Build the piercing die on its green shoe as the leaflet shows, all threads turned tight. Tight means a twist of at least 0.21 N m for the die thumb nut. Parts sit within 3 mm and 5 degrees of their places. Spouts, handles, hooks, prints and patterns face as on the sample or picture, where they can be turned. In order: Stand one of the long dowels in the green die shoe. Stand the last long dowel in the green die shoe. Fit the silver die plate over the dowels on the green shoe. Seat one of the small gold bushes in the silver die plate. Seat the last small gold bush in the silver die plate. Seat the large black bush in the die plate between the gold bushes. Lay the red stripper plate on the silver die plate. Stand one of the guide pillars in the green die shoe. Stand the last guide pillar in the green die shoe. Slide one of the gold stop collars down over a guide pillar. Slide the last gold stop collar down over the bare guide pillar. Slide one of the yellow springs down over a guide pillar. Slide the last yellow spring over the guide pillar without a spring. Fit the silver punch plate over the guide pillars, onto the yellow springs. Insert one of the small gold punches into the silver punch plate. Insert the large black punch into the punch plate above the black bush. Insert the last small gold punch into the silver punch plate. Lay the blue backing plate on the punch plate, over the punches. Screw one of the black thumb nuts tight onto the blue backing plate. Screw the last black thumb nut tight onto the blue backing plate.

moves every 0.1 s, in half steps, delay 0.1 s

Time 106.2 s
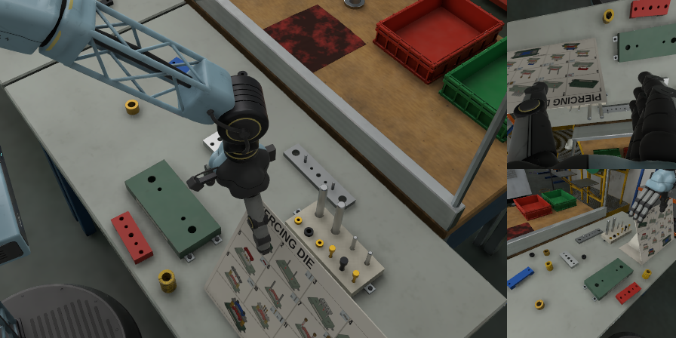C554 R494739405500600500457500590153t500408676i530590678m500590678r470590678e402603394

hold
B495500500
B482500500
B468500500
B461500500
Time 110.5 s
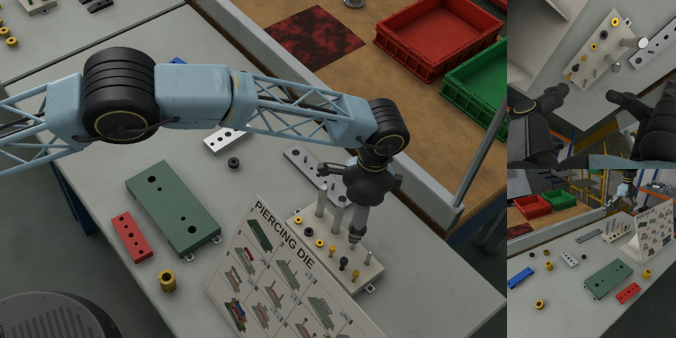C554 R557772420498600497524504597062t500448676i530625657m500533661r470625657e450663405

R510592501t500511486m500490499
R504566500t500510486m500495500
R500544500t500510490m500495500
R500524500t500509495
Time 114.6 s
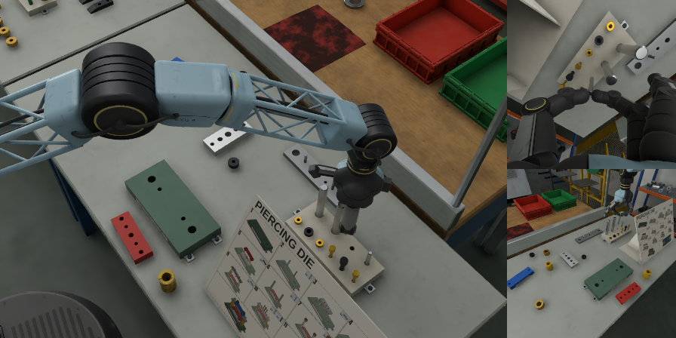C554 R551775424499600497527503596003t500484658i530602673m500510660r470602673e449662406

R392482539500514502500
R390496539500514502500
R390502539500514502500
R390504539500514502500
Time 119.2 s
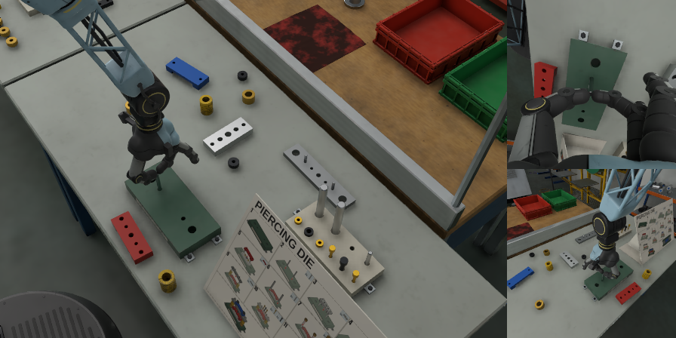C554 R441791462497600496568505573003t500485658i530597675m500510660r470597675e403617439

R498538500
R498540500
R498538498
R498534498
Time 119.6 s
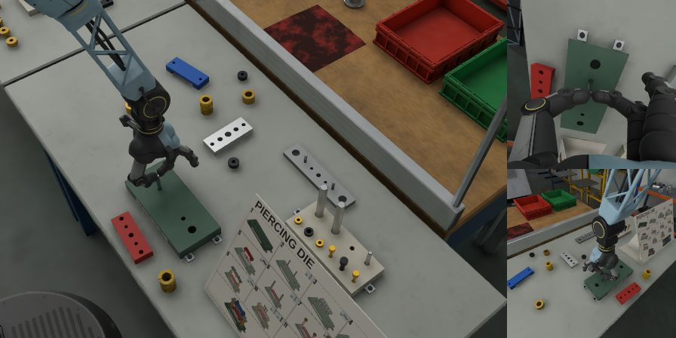C554 R441795463497600496568505573003t500485657i530595676m500511659r470595676e405619440

hold
R498524500
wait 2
R500514500
R500508500t500516491i500499500m500475484r500499500
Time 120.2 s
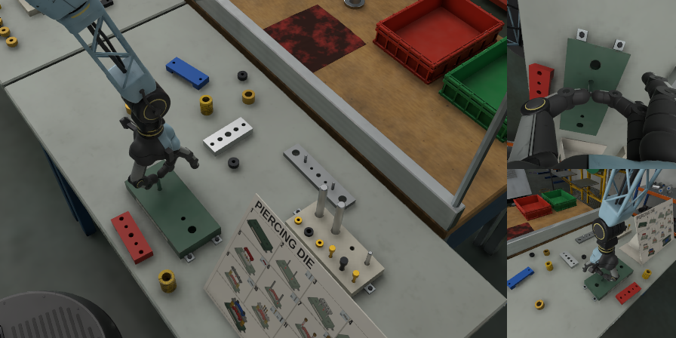C554 R441796462497600496568504573003t500485657i530595676m500511659r470595676e406620441

R498502500t500506497i500499500m500490495r500499500
R498496500t500500499i500501500m500499500r500501500
R498494500t500499500i500501500m500501500r500501500
R500492500
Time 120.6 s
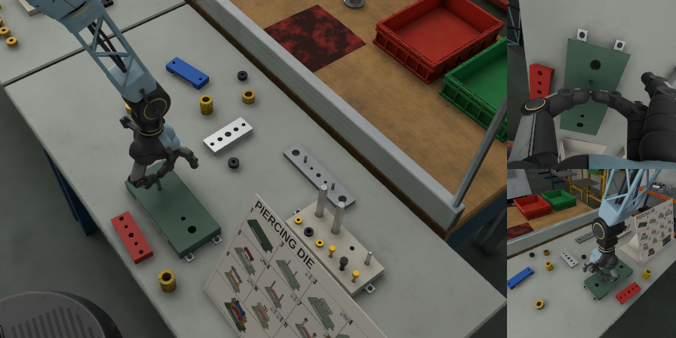C554 R441795462497600496568505573003t500484658i530595676m500510660r470595676e405620440

R500492500t500498500m500502500
R504490500t500496500i500509495m500505500r500509495
R514480497t500493500i500517491m500509500r500517491
R532468497i500517490r500517490
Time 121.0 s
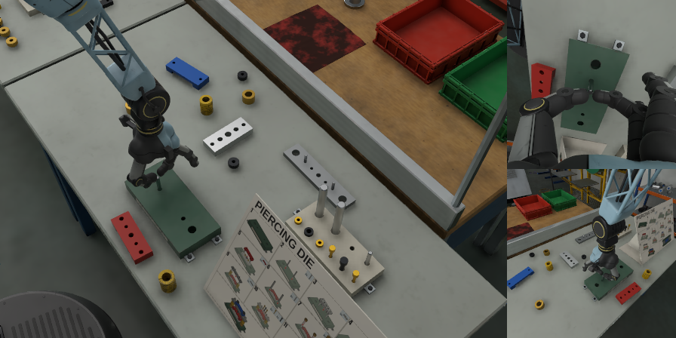C554 R441794462497600496568505573007t500483658i530597675m500513660r470597675e404619440

R565464493t500497500i500516489r500516489
R593470490i500513490r500513490
R611476487i500510492r500510492
R613480487i500506495r500506495
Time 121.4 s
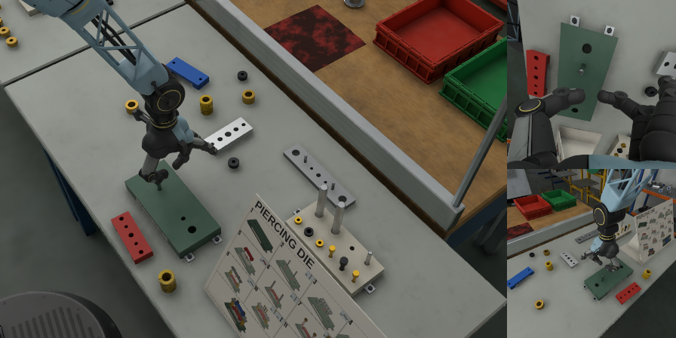C554 R452787461497600496568505573019t500478657i530618662m500520660r470618662e405618435

R613480487
R613482487i500502499r500502499
R614484485
R612482483
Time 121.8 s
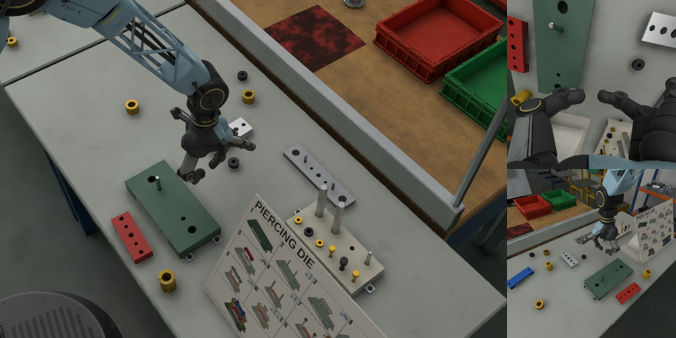C554 R475783459496600496568505573019t500478658i530624657m500520660r470624657e414623431

R612482479
R611482473
R609484467
R605482463
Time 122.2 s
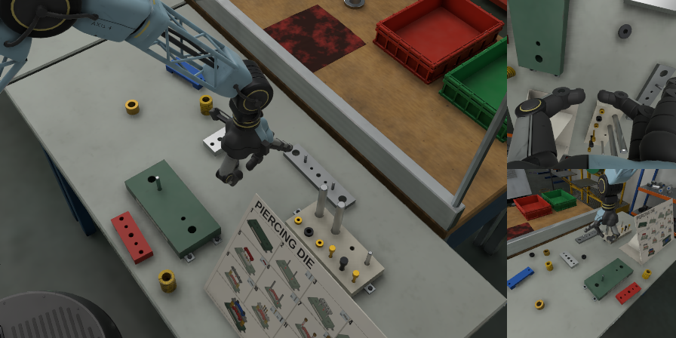C554 R497780455496600496568505573019t500478658i530625657m500520660r470625657e423630427

R604482457
R602482452
R601484446
R597484442502498498500
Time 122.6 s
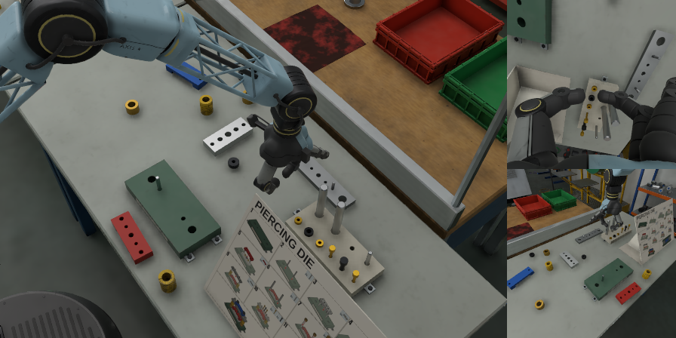C554 R518776446496600497568505573019t500478658i530625657m500520660r470625657e432638422

R596482438
R592482433
R590486431
R588492431
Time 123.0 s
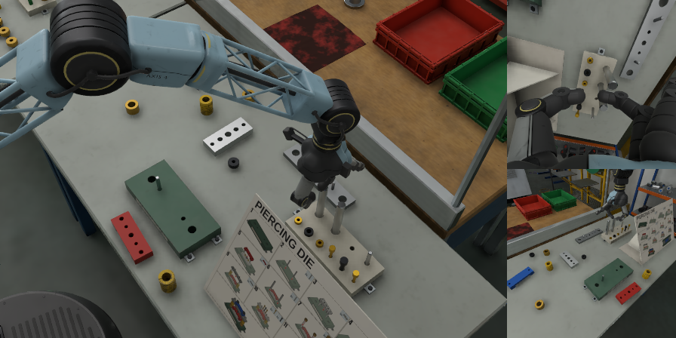C554 R538772434496600498567504574019t500478658i530625657m500520660r470625657e441648415

R588502427
R588516429
R582538435
R571558444
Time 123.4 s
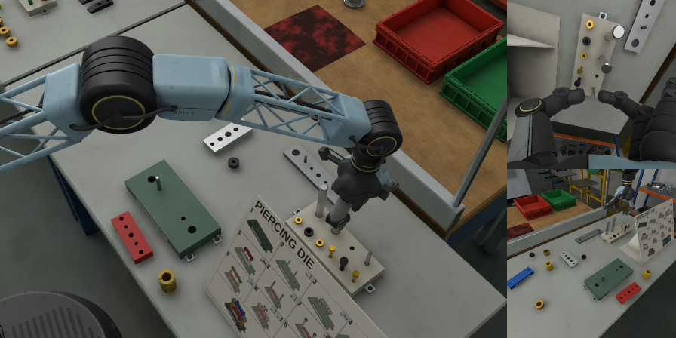C554 R555772420496600498567504574019t500478658i530625657m500520660r470625657e450664408

R550570460
R530572476
R513558489
R504540496
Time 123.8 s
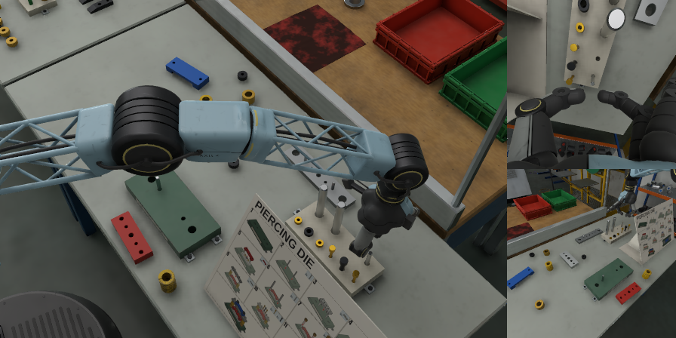C554 R566784411496600498567504574019t500478658i530625657m500520660r470625657e458684404

R502522500
R500512502
hold
hold
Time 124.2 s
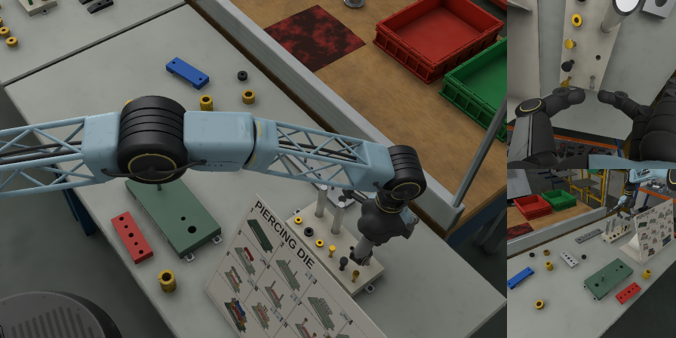C554 R567791411497600498567504574019t500478658i530625657m500520660r470625657e459688404

hold
hold
hold
R500504500
R500510500
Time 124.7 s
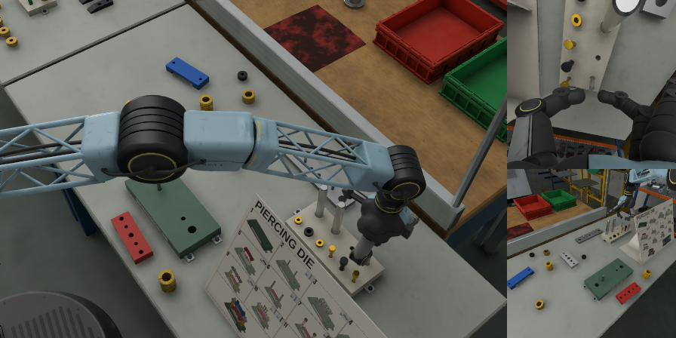C554 R567791411497600498567504574019t500478658i530625657m500520660r470625657e459688404

R500518500
R500518500500500498500
R500516500
R500512500t500502500m500498500
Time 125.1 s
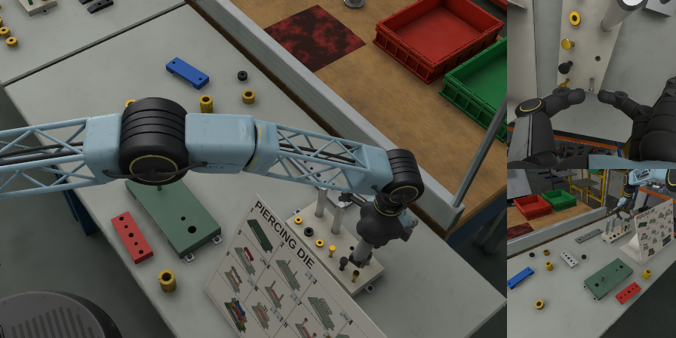C554 R567794411498600498567503574019t500478658i530625657m500520660r470625657e459689404

R500508500t500505500m500495500
R500506500
Rt500504500m500495500
Rt500503500m500495500
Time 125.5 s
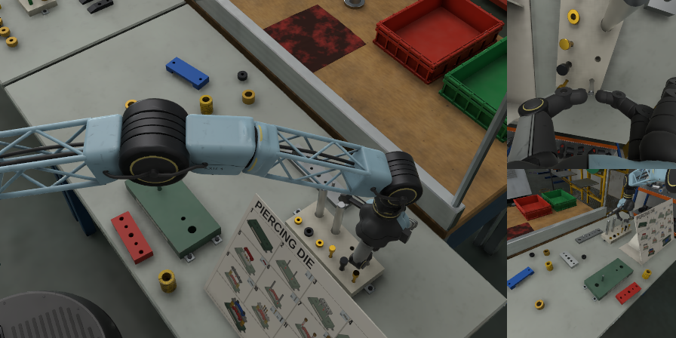C554 R567795411498600498567503574011t500482658i530625657m500516660r470625657e459690404

Rt500503500m500495500
Rt500503500m500495500
Rt500504500m500495500
Rt500504500m500496500
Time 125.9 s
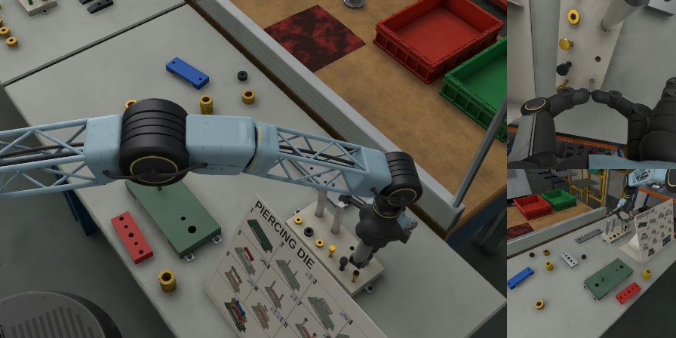C554 R567795411498600498567503574003t500484658i530625657m500511660r470625657e459690404

Rt500500499m500498498
Rt500502497i500498502m500495496r500498502
Rt500504497i500493506m500492495r500493506
R500492500i500492507r500492507
R500474500t500505497i500492507r500492507
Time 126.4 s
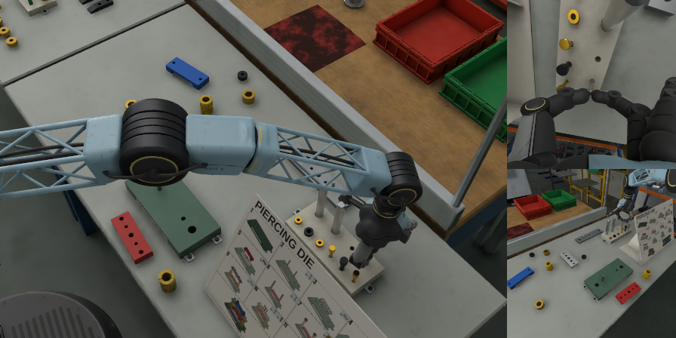C554 R567795411498600498567503574003t500484658i530622659m500510660r470622659e459690404

R500458500i500492506r500492506
R498448502i500492506r500492506
R489436507i500493505r500493505
R472420518
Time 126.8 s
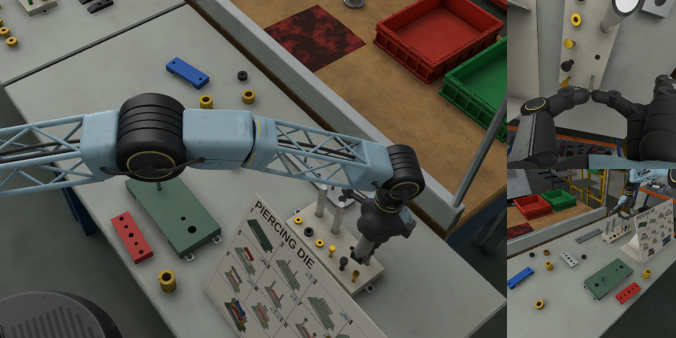C554 R567789411498600498567503574003t500484658i530612667m500510660r470612667e458686404

R451414534
R430428548
R417452559
R408472565
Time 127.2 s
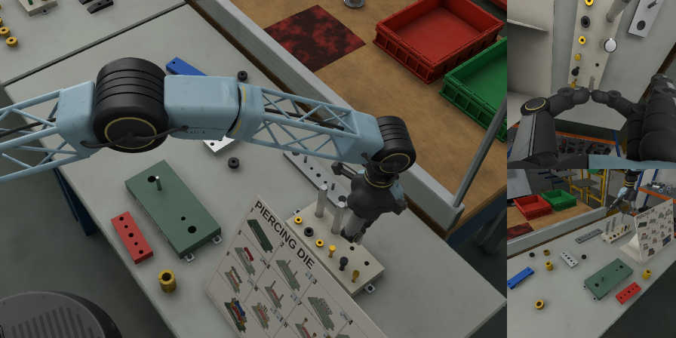C554 R559774417499600498567503574003t500484658i530608670m500510660r470608670e451666407

R402484566
R398494564
R396498562
R393498555
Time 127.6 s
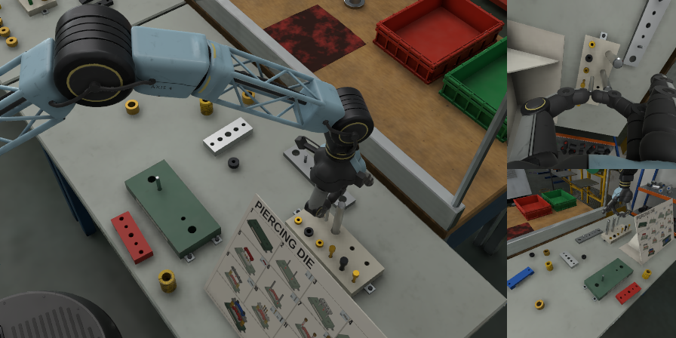C554 R540770430499600497567503574003t500484658i530608670m500510660r470608670e440647413

R390498547
R386498539
R383500530500502502500
R382498522
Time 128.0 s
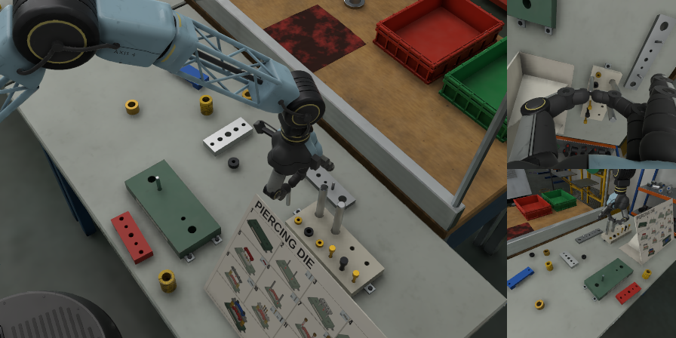C554 R518770439499600497567503574003t500484658i530608670m500510660r470608670e429633417

R381498512
R381498504
R380502498
R380504494
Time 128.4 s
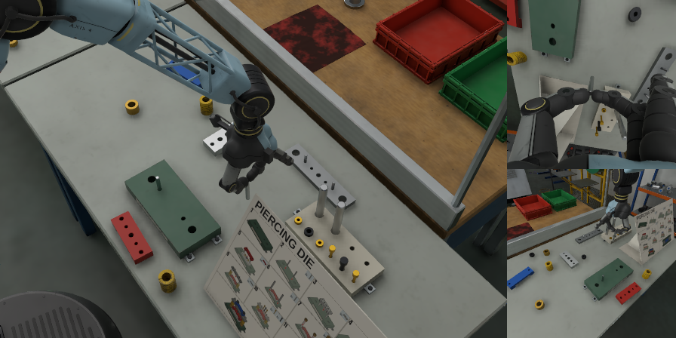C554 R494770443499600497568503573003t500484658i530608670m500510660r470608670e416621419

R380512492
R384524490
R396540491
R418554493
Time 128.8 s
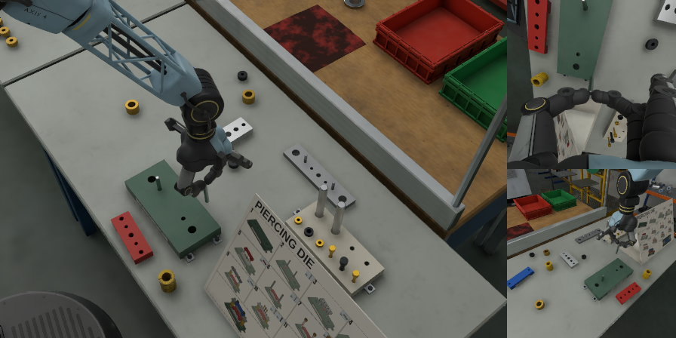C554 R470773441499600497568503573003t500484658i530608670m500510660r470608670e404613419

R446558495
R472550498
R490534499
R498520500
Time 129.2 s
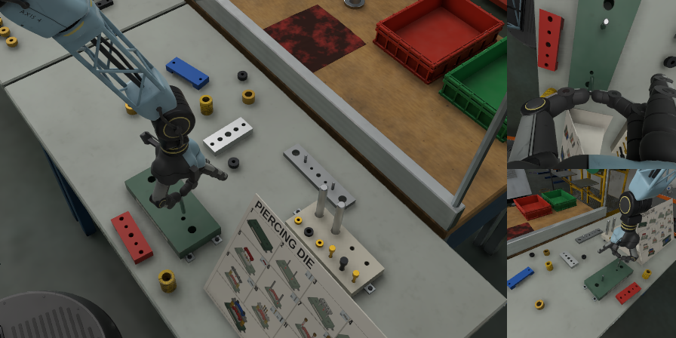C554 R458783440498600497568503573003t500484658i530608670m500510660r470608670e406614421

hold
R500502500
hold
hold
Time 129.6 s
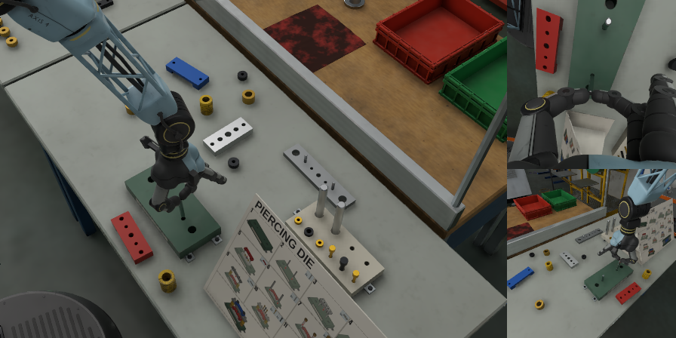C554 R457786440498600497568503573003t500484658i530608670m500510660r470608670e408615422

R500500500
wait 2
R500506502500502502500
R502510502498502504500
R502512502498500504500
R502510500
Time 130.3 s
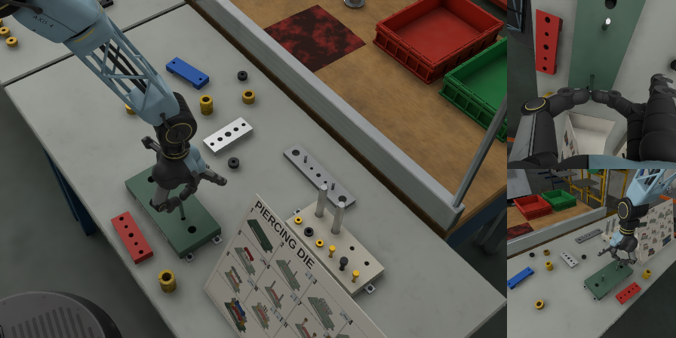C554 R458787440496600496569505573003t500484658i530608670m500510660r470608670e409616422

R498510500
R500510500
R500510500
R500508500
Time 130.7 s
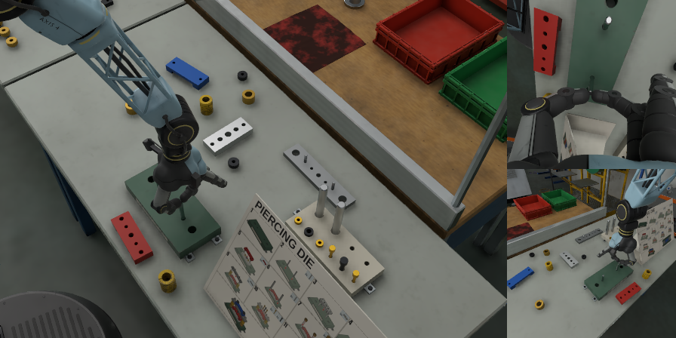C554 R458789441496600496568506573003t500484658i530608670m500510660r470608670e411618423

hold
hold
hold
hold
R498506500t500510494i500502499m500485492r500502499
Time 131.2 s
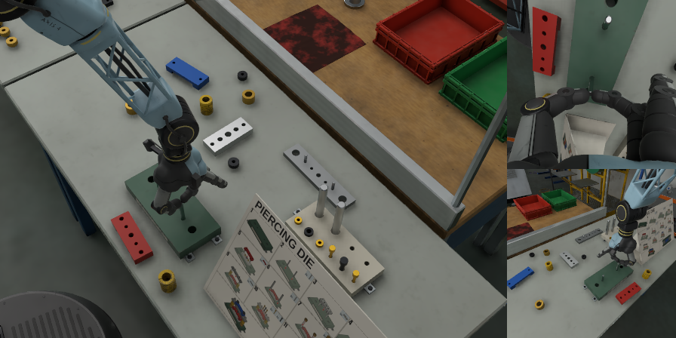C554 R458790441496600496568505573003t500484658i530608670m500510660r470608670e411618423

R498510500t500517489m500476484
R498516500t500521486m500470478
R500524498
R500530500i500499500m500469477r500499500
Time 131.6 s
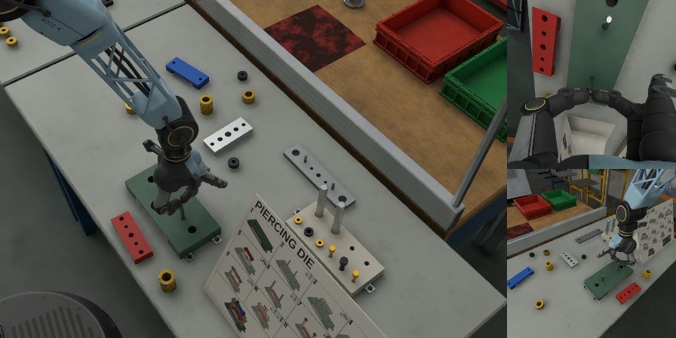C554 R457791441496600496568505573003t500485658i530609670m500510660r470609670e411619424

R500530500
R498536500t500520487
R498538498
R498540498
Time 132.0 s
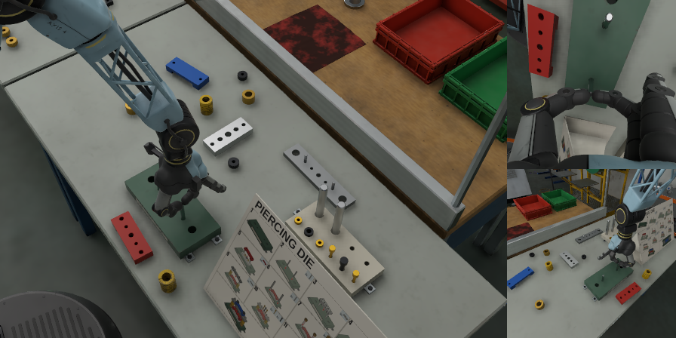C554 R458793441496600496568505573003t500485657i530602674m500511659r470602674e413620425

R496538498
R498534500
R498528500
hold
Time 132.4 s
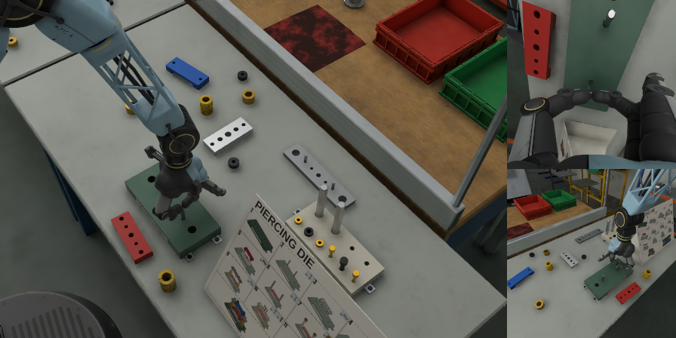C554 R458796441496600496568505573003t500484656i530602674m500511659r470602674e415622425

hold
R498516500
R498508500t500515491i500505497m500475484r500505497
R498502498t500505497i500502499m500490495r500502499
R498494498t500500499i500501500m500499500r500501500
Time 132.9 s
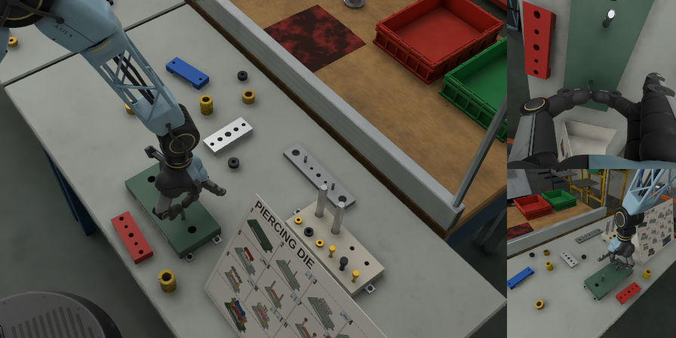C554 R458796441496600496568505573003t500484657i530603674m500510660r470603674e415622425

R498488498502500498500t500499500m500501500
R498484498504500496500
R498484498506500495500t500498500i500498501m500502500r500498501
R498488498506500495500t500497500i500508495m500505500r500508495
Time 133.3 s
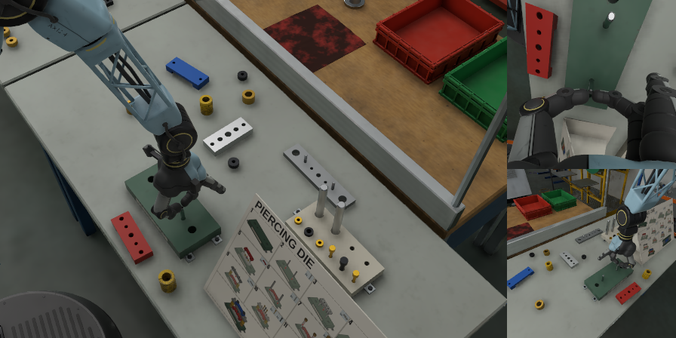C554 R457793440498600498568503573004t500484657i530602674m500511660r470602674e414621424

R498492500i500514491r500514491
Rt500500501i500516488r500516488
R500500500t500500501i500512491r500512491
Ri500509493r500509493
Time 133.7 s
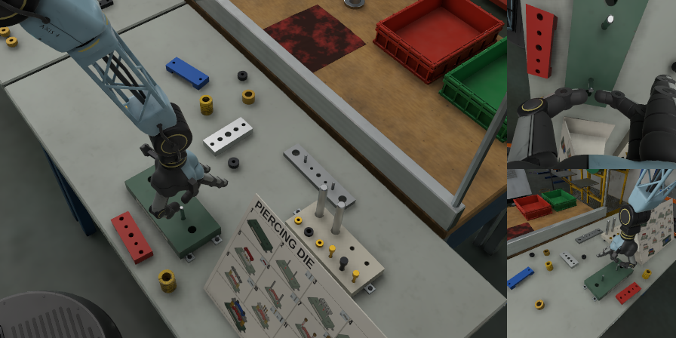C554 R457792440500600500568500573011t500482657i530614666m500515660r470614666e412619421

Ri500509493r500509493
hold
Rt500502500i500504496m500499500r500504496
R500502500t500505500m500495500
Rt500505500
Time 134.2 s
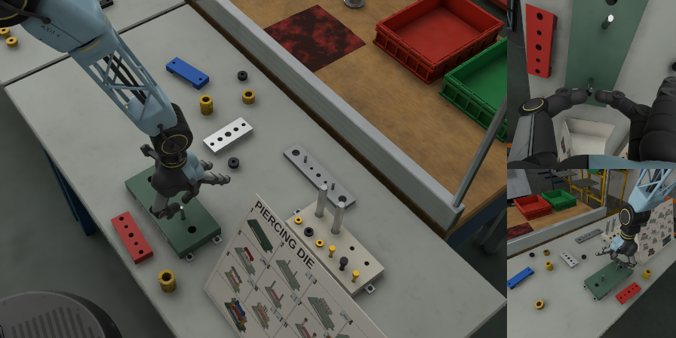C554 R457792440500600500568500573011t500482658i530621660m500516660r470621660e412619421

R500504500t500504500m500495500
R500504500t500504500m500495500
R500506500t500504500m500496500
R500506500t500504500m500497500
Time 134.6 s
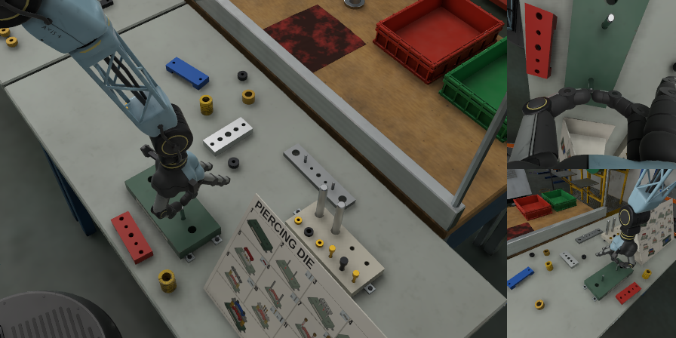C554 R457793440500600500568500573000t500487658i530621661m500510660r470621661e413619421

R500510500t500501499m500496498
R500514500t500501499i500501499m500496498r500501499
R498516500i500499501r500499501
R498520500t500508495i500499501m500486492r500499501
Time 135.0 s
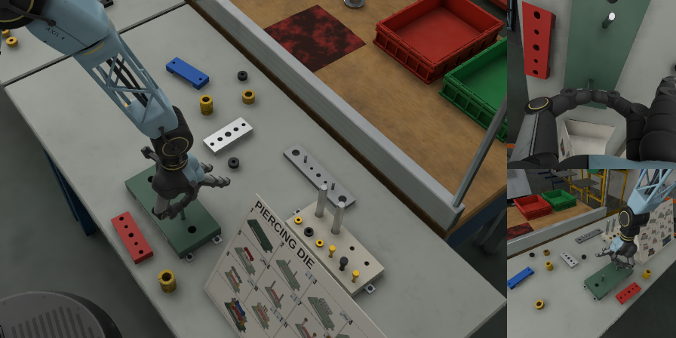C554 R457794440500600500568500573000t500488657i530620661m500508659r470620661e414620422

R498526500t500515491i500498502m500476484r500498502
R500530500t500518489i500495504m500471479r500495504
R498532500t500517491i500493505m500472482r500493505
R498536500i500493505r500493505
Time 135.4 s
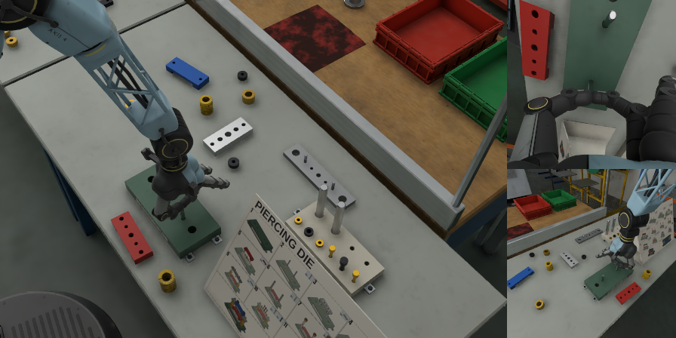C554 R457796440500600500568500573000t500490653i530617664m500507655r470617664e415621422

R498538500t500495505i500510491m500503505r500510491
R498538500t500499505m500499505
R498538500t500498506m500501506
Rt500497507m500502507
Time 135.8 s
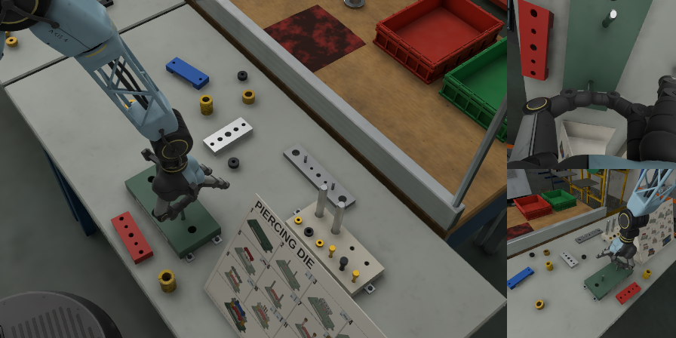C554 R457796440500600500568500573000t500490651i530620661m500507653r470620661e415621422

hold
hold
R498524500t500494506m500505506
R498512500t500501503i500497503m500494501r500497503
R498500500t500508498i500494505m500483493r500494505
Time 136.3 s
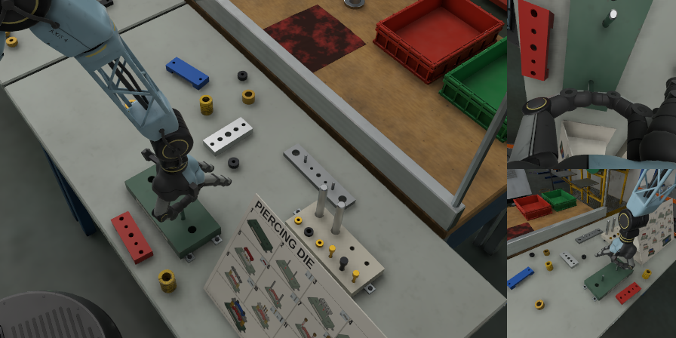C554 R457796440500600500568500573000t500489651i530624657m500508653r470624657e415621422

R498490500t500511496i500493506m500479489r500493506
R498486500t500507498i500497502m500486493r500497502
R500482502t500501501i500503498m500498500r500503498
R505472512t500492504i500506495m500510504r500506495
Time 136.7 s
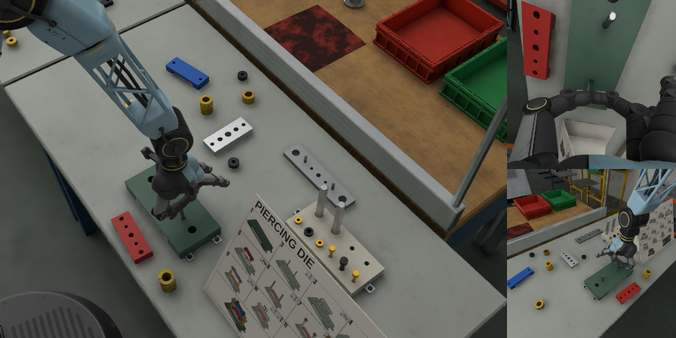C554 R457794440500600500568500573000t500489654i530618662m500506656r470618662e414620422

R513462531t500488504i500505496m500515504r500505496
R525466564500504500500t500486502m500516502
R534482593500506500500t500486501m500514501
R541502612500506500500t500487500m500513500
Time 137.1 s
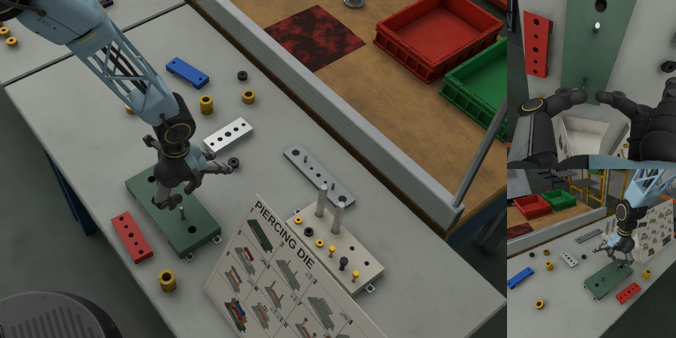C554 R459788446500600500569500573017t500479658i530624657m500519660r470624657e410617423

R543512614500506500500t500488501m500512501
R541518614502506498500t500488506m500512506
R541522612502506498500t500488511m500512511
R539526612502506498500t500487515m500511514
